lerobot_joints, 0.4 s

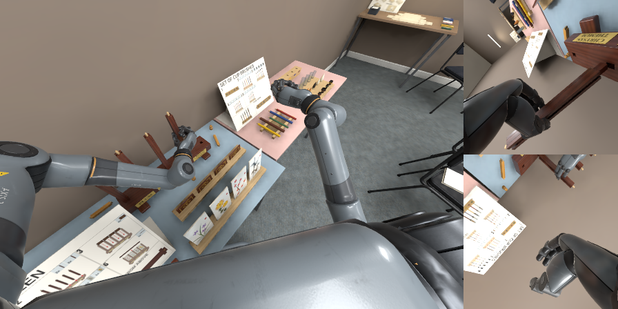R joints -1 24 9 124 50 -36 -111, 627 -335 384, 96 -30 2, 30 95 -5, 36, tips 17 21 124, 26 73 124, 6 73 124, -13 40 67. L joints 72 45 -118 99 -31 -79 48, 621 117 226, 84 54 -2, -54 84 4, 14, tips 18 -29 123, 25 -61 124, 6 -59 124, -14 -43 57. Torso joints 757. Base. Head -12 55. Camera 121 -15 721, 56 -12 -82, -21 -98 0
{"right_j1.pos": -1.1, "right_j2.pos": 23.9, "right_j3.pos": 8.9, "right_j4.pos": 124.2, "right_j5.pos": 50.1, "right_j6.pos": -36.5, "right_j7.pos": -110.5, "right_grip.pos": 37, "right_thumb_x.pos": 17.1, "right_thumb_y.pos": 20.6, "right_thumb_z.pos": 123.6, "right_index_x.pos": 25.9, "right_index_y.pos": 73.1, "right_index_z.pos": 124.4, "right_middle_x.pos": 5.6, "right_middle_y.pos": 72.9, "right_middle_z.pos": 124.4, "right_ring_x.pos": -13.1, "right_ring_y.pos": 40.0, "right_ring_z.pos": 66.5, "left_j1.pos": 71.7, "left_j2.pos": 45.3, "left_j3.pos": -117.8, "left_j4.pos": 99.0, "left_j5.pos": -30.9, "left_j6.pos": -78.8, "left_j7.pos": 47.8, "left_grip.pos": 15, "left_thumb_x.pos": 17.7, "left_thumb_y.pos": -29.1, "left_thumb_z.pos": 123.5, "left_index_x.pos": 24.7, "left_index_y.pos": -60.6, "left_index_z.pos": 124.2, "left_middle_x.pos": 5.6, "left_middle_y.pos": -59.4, "left_middle_z.pos": 124.3, "left_ring_x.pos": -13.6, "left_ring_y.pos": -43.0, "left_ring_z.pos": 56.7, "t1.pos": 757.2, "forward.pos": 0.0, "left.pos": 0.0, "turn_left.pos": 0.0, "pan.pos": -11.9, "tilt.pos": 55.0}

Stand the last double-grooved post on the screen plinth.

{"right_j1.pos": -1.1, "right_j2.pos": 23.9, "right_j3.pos": 8.9, "right_j4.pos": 124.2, "right_j5.pos": 50.1, "right_j6.pos": -36.5, "right_j7.pos": -110.5, "right_grip.pos": 38, "right_thumb_x.pos": 17.0, "right_thumb_y.pos": 20.8, "right_thumb_z.pos": 123.5, "right_index_x.pos": 26.1, "right_index_y.pos": 73.8, "right_index_z.pos": 124.4, "right_middle_x.pos": 5.6, "right_middle_y.pos": 73.0, "right_middle_z.pos": 124.4, "right_ring_x.pos": -13.2, "right_ring_y.pos": 39.9, "right_ring_z.pos": 66.6, "left_j1.pos": 71.4, "left_j2.pos": 44.5, "left_j3.pos": -117.6, "left_j4.pos": 98.3, "left_j5.pos": -29.3, "left_j6.pos": -79.4, "left_j7.pos": 46.0, "left_grip.pos": 0, "left_thumb_x.pos": 20.7, "left_thumb_y.pos": -62.1, "left_thumb_z.pos": 109.5, "left_index_x.pos": 23.8, "left_index_y.pos": -43.8, "left_index_z.pos": 117.3, "left_middle_x.pos": 5.6, "left_middle_y.pos": -42.0, "left_middle_z.pos": 115.4, "left_ring_x.pos": -13.5, "left_ring_y.pos": -43.1, "left_ring_z.pos": 56.7, "t1.pos": 757.2, "forward.pos": 0.0, "left.pos": 0.0, "turn_left.pos": 0.0, "pan.pos": -12.0, "tilt.pos": 55.0}
